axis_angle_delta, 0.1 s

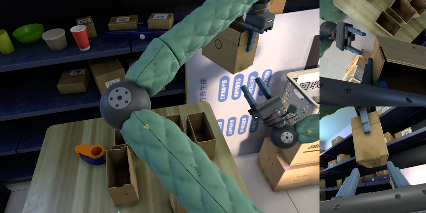R 698 306 447, 63 53 57, 64 -77 0, 61. L 735 337 578, 1 -1 -100, 77 64 0, 2. Camera 25 492 979, 70 17 -69, 15 -99 -9

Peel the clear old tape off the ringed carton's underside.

right position: 0.2 -0.2 -0.1; rotation: 0.57 0.81 0.12 0.1
left position: 0.2 -0.3 0.0; rotation: 0.97 0.15 0.17 0.2; gripper: 0.0
